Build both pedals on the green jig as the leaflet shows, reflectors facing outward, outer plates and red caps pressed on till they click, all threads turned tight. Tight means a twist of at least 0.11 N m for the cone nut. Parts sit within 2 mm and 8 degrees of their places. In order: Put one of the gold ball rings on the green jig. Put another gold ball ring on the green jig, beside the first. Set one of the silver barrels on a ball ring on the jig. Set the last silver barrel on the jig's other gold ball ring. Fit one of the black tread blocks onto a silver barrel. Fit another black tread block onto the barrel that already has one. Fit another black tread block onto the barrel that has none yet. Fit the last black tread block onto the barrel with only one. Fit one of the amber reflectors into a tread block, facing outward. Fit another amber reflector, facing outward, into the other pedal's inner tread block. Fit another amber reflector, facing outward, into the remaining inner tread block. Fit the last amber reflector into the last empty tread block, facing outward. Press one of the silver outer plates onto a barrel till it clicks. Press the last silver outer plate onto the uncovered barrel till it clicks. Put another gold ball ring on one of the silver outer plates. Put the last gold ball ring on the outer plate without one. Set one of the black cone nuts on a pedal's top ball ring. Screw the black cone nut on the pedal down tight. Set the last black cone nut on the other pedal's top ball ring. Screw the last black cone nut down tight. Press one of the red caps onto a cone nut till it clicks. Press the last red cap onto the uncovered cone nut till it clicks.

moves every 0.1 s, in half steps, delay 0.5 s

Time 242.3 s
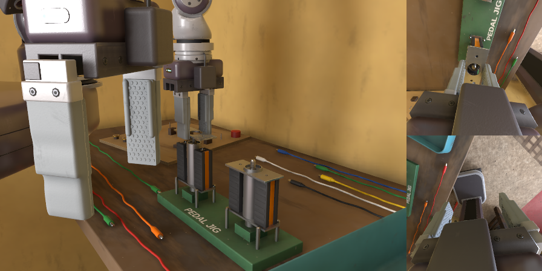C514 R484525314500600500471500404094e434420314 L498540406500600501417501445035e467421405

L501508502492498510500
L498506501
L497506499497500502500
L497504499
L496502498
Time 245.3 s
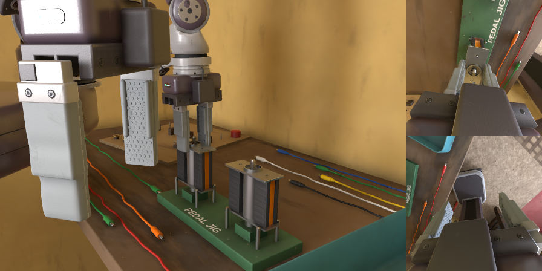C514 R484525313501600500471500404094e434420314 L498546406502600500418502443035e472424406

hold
L498500501
L498502501500500500513
L497502499
hold
hold
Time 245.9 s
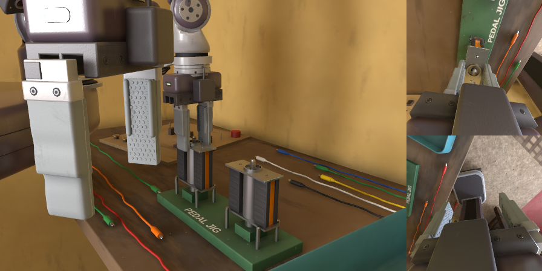C514 R484525314500600500471500404094e434420314 L498546406502600500417501444035e471424406

L498498501
hold
hold
L499482498
L499462498
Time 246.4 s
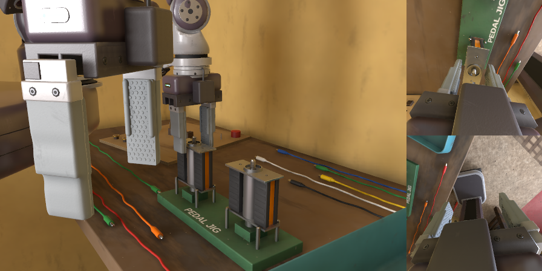C514 R484525314500600500471500404094e434420314 L498546406502600500417501444048e472424406

L498434501
L501418509500498500500
Re500502500 L512442545500484500500e468474513
L522480583499472503490
L520506603499468503500
L510516610501468502500
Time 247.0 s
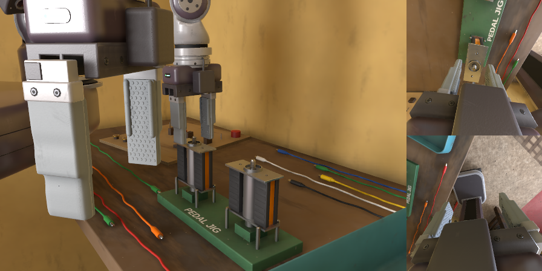C514 R484525314500600500471500404094e434420314 L498540406502600500417501444048e468422406

L495516609503470501500
L484516607503470501500
L474516606504470500500
L465516602504472500500
L457518600503472501500
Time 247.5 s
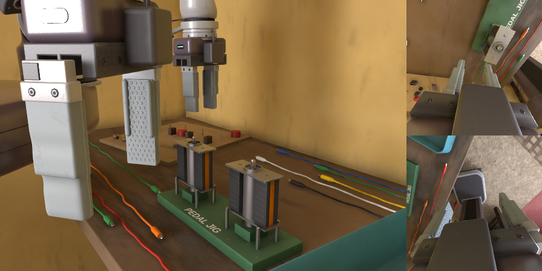C514 R484525314500600500471500404094e434420314 L501531425501600499430500428038e462417411

L450520597503470501500
L444518594503470501500
L437518592503470501500
L434520586504468502500
L431522581502466503500
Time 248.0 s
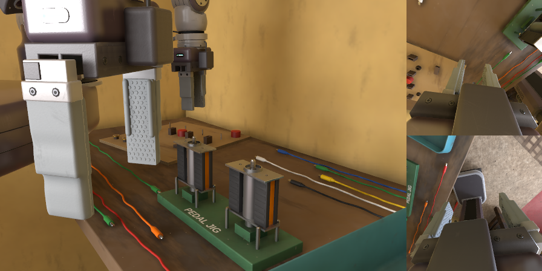C514 R484525314501600500471500404094e434420314 L495536453501600499453500412038e466421426

L429522578501464502500
L426522575501462502500
L426524570502462503500
L428524566504462502500
L434524560504462502500
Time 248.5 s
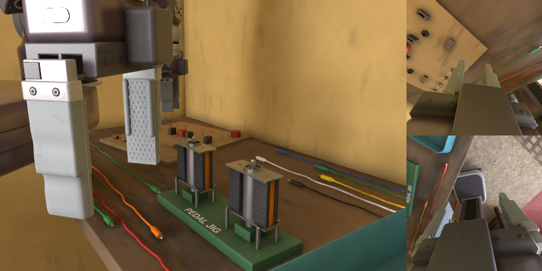C514 R484525314500600500471500404094e434420314 L479542478502600499480499402038e461427442

L436524557501462502500
L440526552501462502500
L444530550501462502500
L447536547501462502500
L454542543501466502500
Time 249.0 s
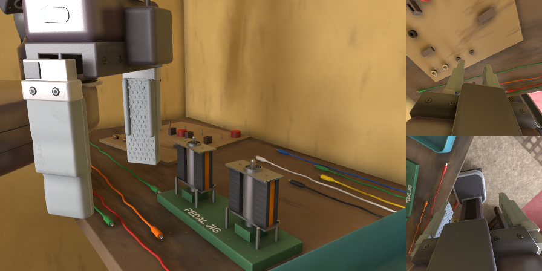C514 R484525314500600500471500404094e434420314 L460548498501600499515499401038e452434456

L469542526504478502500
L486536511504490502500
L496522500
L499506498500498500500
hold
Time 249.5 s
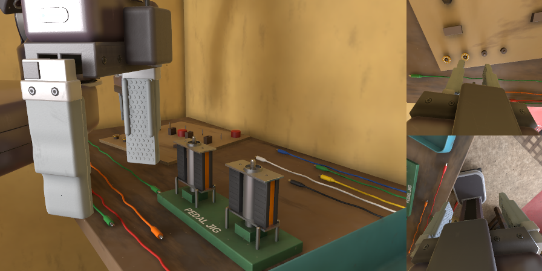C514 R484525314501600500471500404094e434420314 L445556512501600499549499413038e444445467

hold
hold
hold
L501498497
L502498496
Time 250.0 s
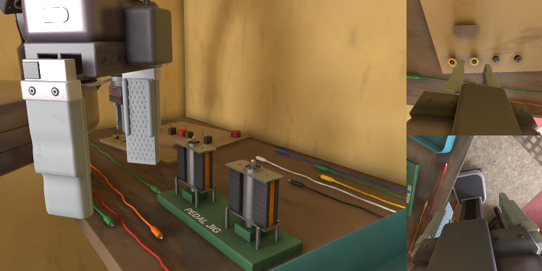C514 R484525314501600500471500404094e434420314 L442563515500600500555500417038e442452472

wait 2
L499498498
hold
L499504498
L499514498
L499522498503500501500
L499530498
L501526497
L501516497
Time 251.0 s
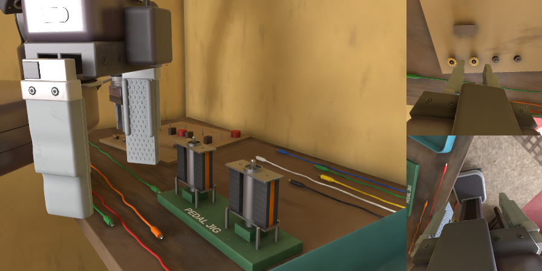C514 R484525314501600500471500404094e434420314 L442563514500600500555500417038e442451472

hold
hold
L499498498500500500462
hold
hold
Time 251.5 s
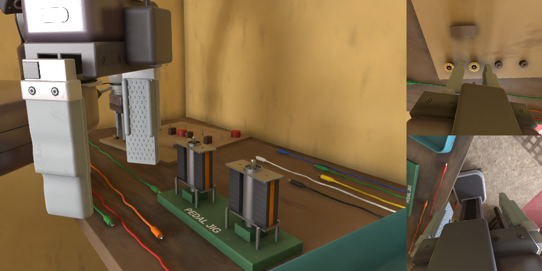C514 R484525314501600500471500404094e434420314 L442570514500600500555500417038e442456474

hold
L501498497
hold
hold
hold
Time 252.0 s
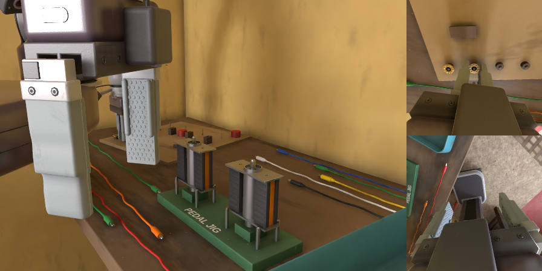C514 R484525314501600500471500404094e434420314 L442570514500600500555500417020e442457474

L501484497
L504470495
L517456482
L533448463
L553450445
L567460434
L573468428
L576474426
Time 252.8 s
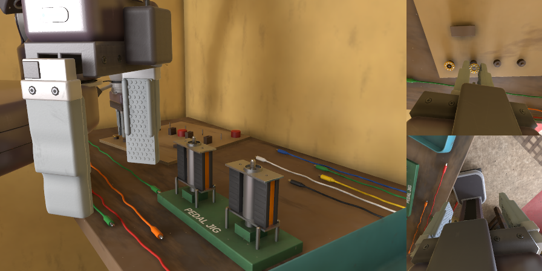C514 R484525314501600499471500404094e434420314 L442566514500600501555501417020e442454473

L577478428
L576478426
L575478427
L575480424
L573482424
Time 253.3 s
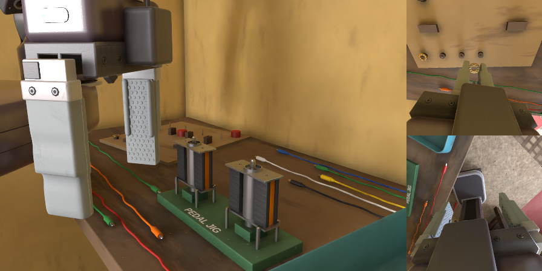C514 R484525314501600499471500404094e434420314 L459555498499600502555502417020e451441462

L571482422
L569482421
L566484416
L563484413
L560484411
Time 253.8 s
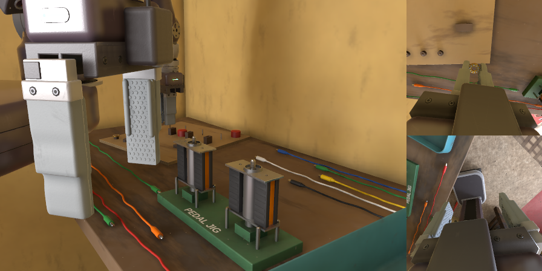C514 R484525314501600499471500404094e434420314 L480550478499600502555502417020e463433449

L553486408
L550486407
L545486403
L542484401
L536484399
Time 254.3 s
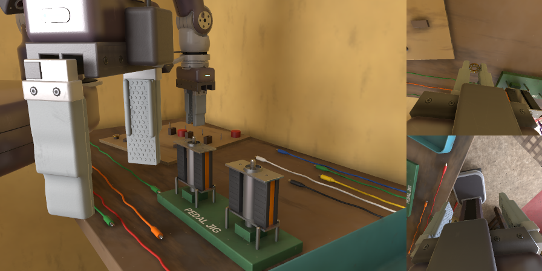C514 R484525314500600499471500404094e434420314 L499546456500600502555502417020e473428434

L531484398
L525484397
L522484396
L517482395
L513482393
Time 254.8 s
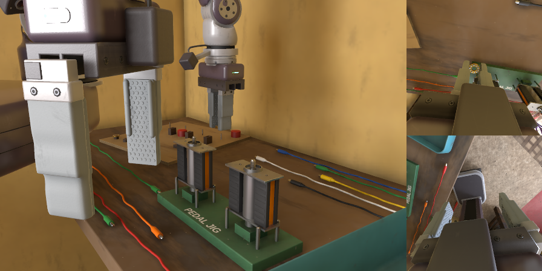C514 R484525314500600499471500404094e434420314 L512542430500600502555501417020e478426419

L508482393
L505482395
L503486396
L502494405
L499510434
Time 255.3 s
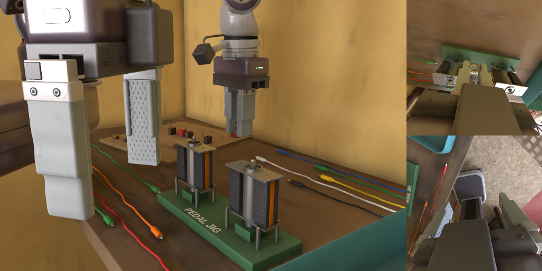C514 R484525314500600499471500404094e434420314 L518538402501600502555501417020e479424404

L499520468
L500514488
hold
hold
hold
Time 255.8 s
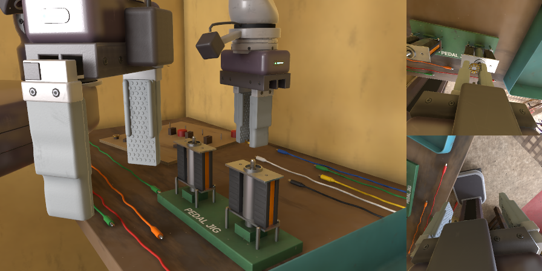C514 R484525313500600500471500404094e434420314 L520536375501600501555501417020e478425391

hold
hold
L497498502
hold
L497498502
hold
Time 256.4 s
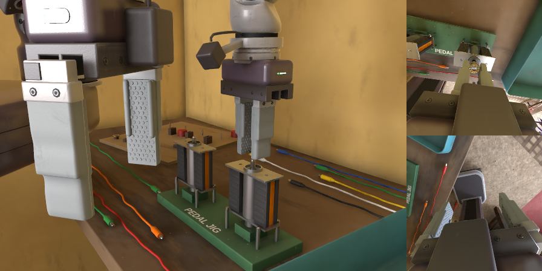C514 R484525314500600500471500404094e434420314 L520538372501600500555500417020e480427389

hold
L498506501
L498514501
L498514501
L500512500
L498510501
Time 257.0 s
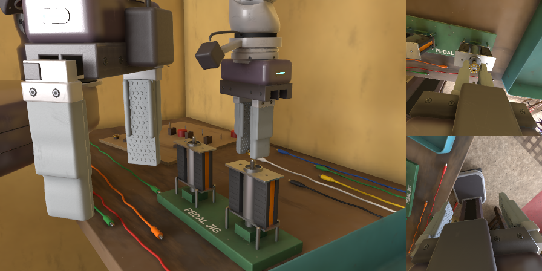C514 R484525314500600500471500404094e434420314 L520538373501600500555500417020e480426389

L496508500
hold
L498500501
hold
hold
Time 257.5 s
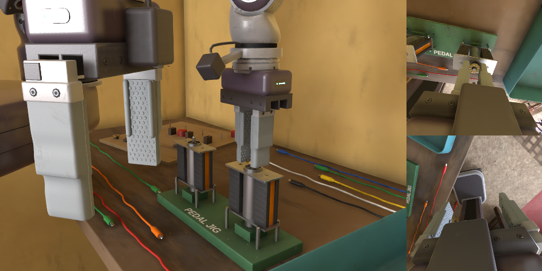C514 R484525314500600500471500404094e434420314 L520541373501600500555500417020e482428388

L497498499500500500512
hold
hold
hold
hold
hold
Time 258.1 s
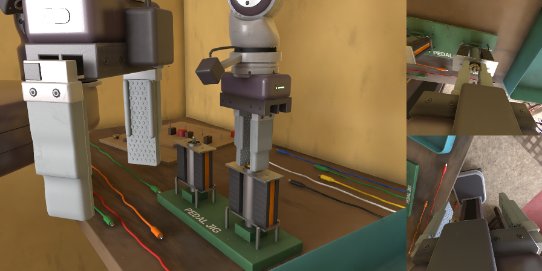C514 R484525314500600500471500404094e434420314 L520543373501600500555500417020e482429388

L498482501
L499466506
L498454530
L498452560500500500506
L495472586
L494496600
L493508606
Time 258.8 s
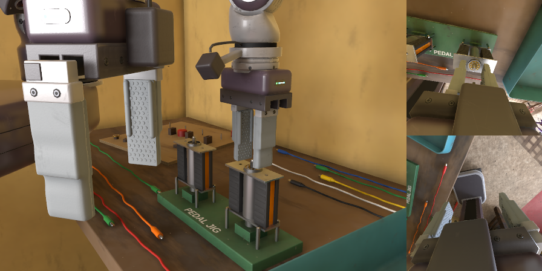C514 R485525313500600500471500404094e434420314 L520540373501600500555500417032e482428388

L490512605
L486514606
L482512606
L476512605
L472512602
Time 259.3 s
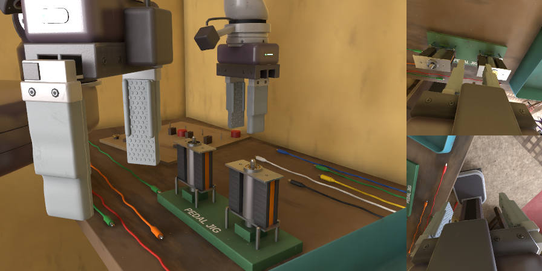C514 R484525314500600500471500404094e434420314 L519534393501600499555499417038e476422399

L468510600
L464510601
L457510600
L452510596
L447510592
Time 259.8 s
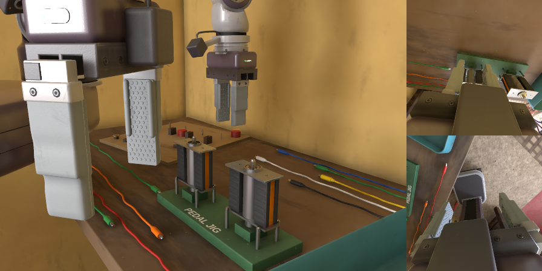C514 R484525314500600500471500404094e434420314 L514537422501600499555499417038e476423412

L443510590503500501500
L439510588
L434512586
L431512581
L429512578
